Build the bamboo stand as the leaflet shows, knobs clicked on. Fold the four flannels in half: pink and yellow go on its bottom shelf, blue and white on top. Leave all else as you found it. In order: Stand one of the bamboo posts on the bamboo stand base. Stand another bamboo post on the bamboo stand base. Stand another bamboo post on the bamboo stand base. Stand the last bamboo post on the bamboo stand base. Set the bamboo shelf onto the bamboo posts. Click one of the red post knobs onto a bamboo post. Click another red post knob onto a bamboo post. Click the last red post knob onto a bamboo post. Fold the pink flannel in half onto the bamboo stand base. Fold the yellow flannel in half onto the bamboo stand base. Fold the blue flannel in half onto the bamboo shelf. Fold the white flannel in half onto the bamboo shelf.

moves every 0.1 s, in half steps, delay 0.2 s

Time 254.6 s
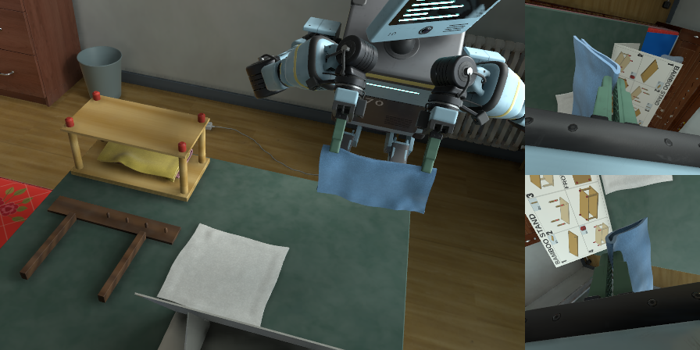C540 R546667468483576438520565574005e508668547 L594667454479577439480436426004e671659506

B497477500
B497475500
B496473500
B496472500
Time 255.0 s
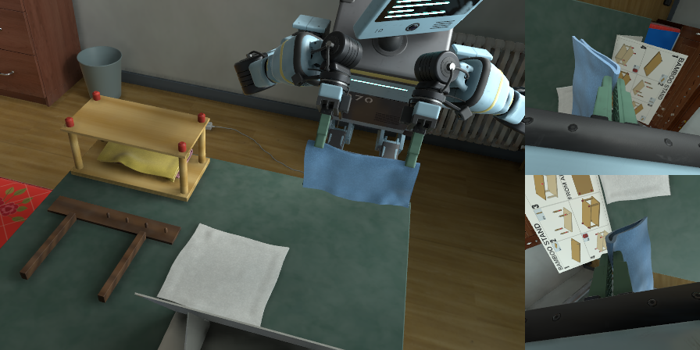C540 R537667471483576438520565574005e499668551 L585667457479577439480436426004e661659510

B496471500
B496470500
B496468500
B496467500
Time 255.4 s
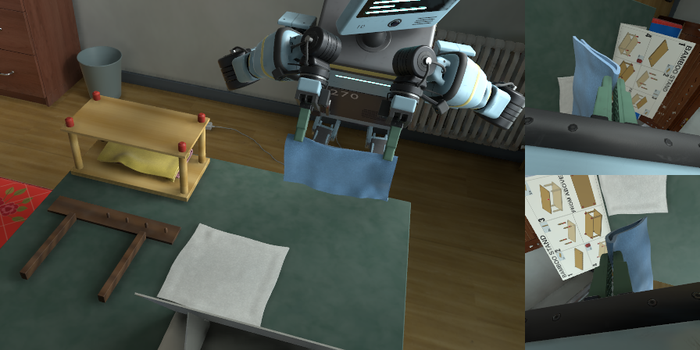C540 R526667476483576438520565574005e487668556 L574667462479577439480436426004e650659515

B495466500
B495464500
B495463500
B495463500
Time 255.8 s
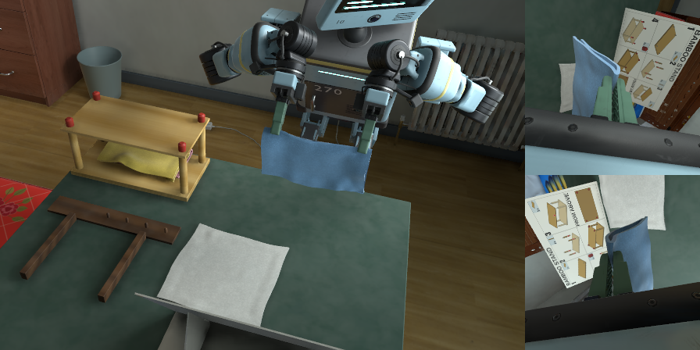C540 R512667482483576438520565574005e473668562 L560667468479577439480436426004e636659521

B495462500
B495461501
B495461501
B494460500
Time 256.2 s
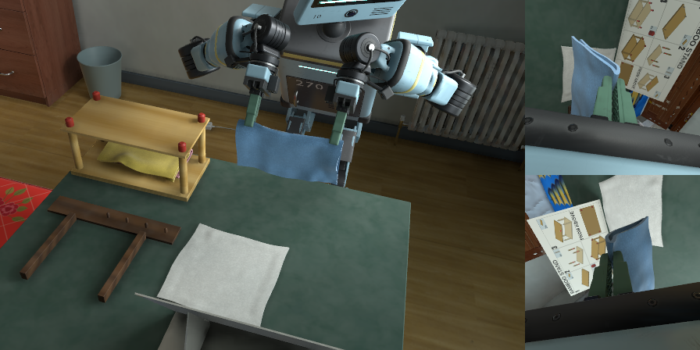C540 R497667488483576438520565574005e458668568 L545667475479577439480436426004e620659527

B494460500
B494459500
B495459500
B495460500
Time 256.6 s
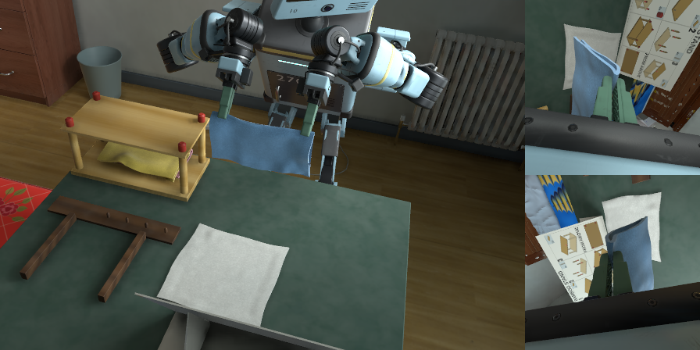C540 R481667496483576438520565574005e441668575 L529667482479577439480436426004e604659534

B495460500
B494460500
B494460500
B495460500
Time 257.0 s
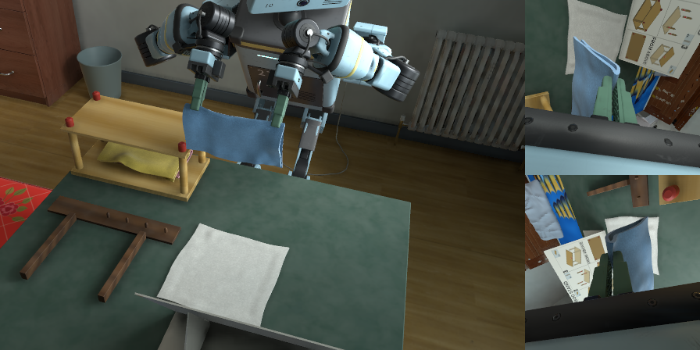C540 R464667502483576438520565574005e425668582 L512667488479577439480436426004e588659541

B495461500
B495462500
B495463500
B495463500
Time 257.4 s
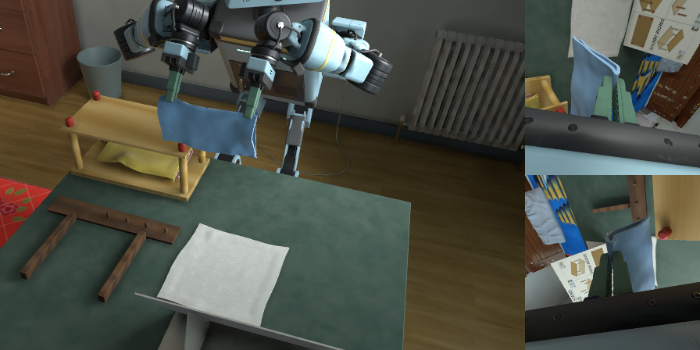C540 R448667509483576438520565574005e409668589 L496667495479577439480436426004e572659548

B495464500
B495465500
B495467500
B496468500
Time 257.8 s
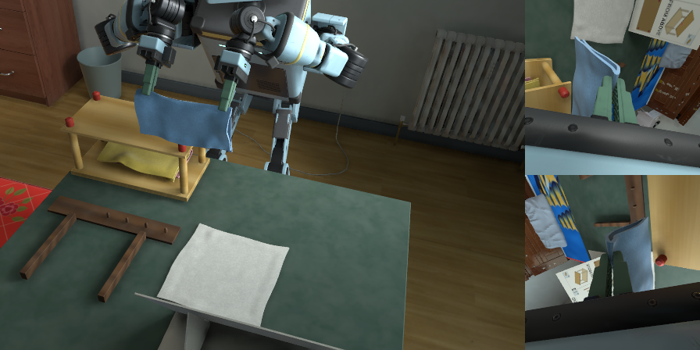C540 R433667515483576438520565574005e394668595 L481667502479577439480436426004e557659554

B496469500
B496470500
B496472500
B496474500
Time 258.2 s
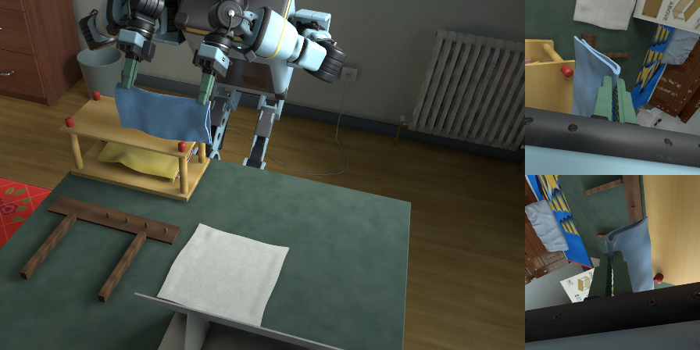C540 R421667521483576438520565574005e382668601 L468667507479577439480436426004e544659559

B497475500
B497477500
B497478500
B497480500
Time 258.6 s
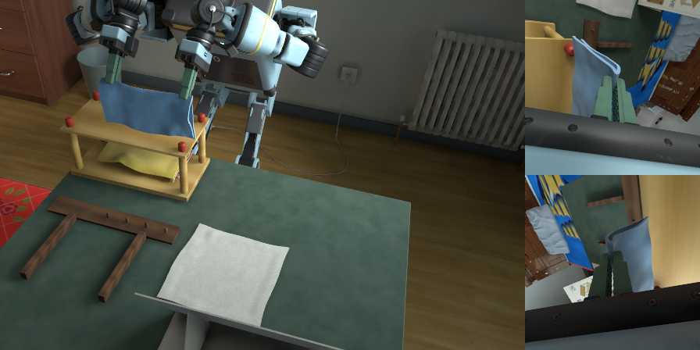C540 R410667525483576437520565574005e372668605 L458667512479577439480436426004e534659564

B498482501
B498485500
B498487500
B498488500
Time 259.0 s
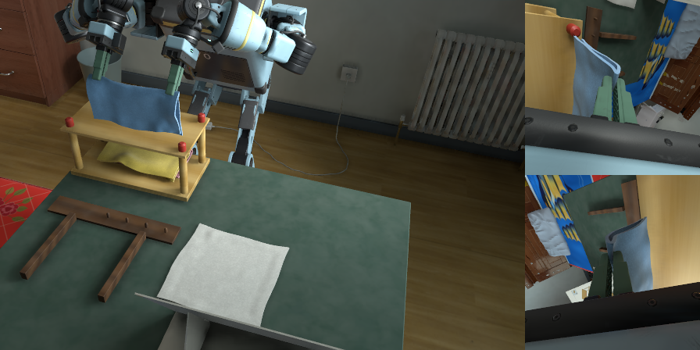C540 R402667529483576437520565574005e364668608 L450667515479577439480436426004e527659567

B499490500
B499492500
B499495500
B500497500
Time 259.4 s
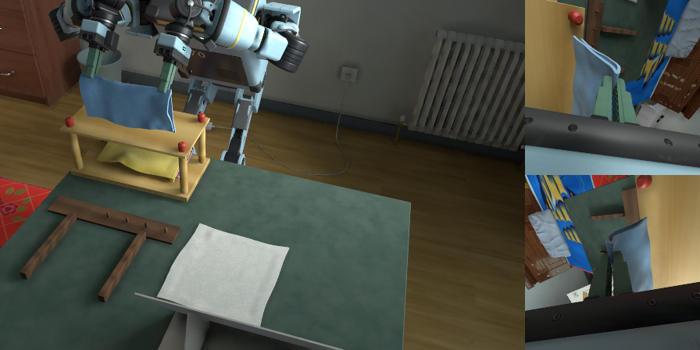C540 R397667531483576437520565574005e360668610 L445667517479577439480436426004e523659569

hold
hold
hold
hold
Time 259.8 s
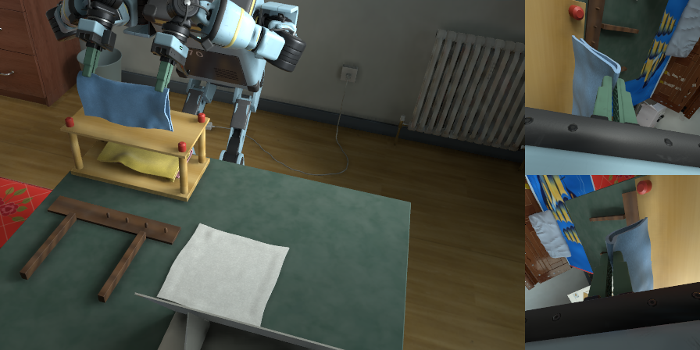C540 R397667531483576438520565574005e359668610 L444667517479577439480436426004e522659569

hold
hold
hold
hold
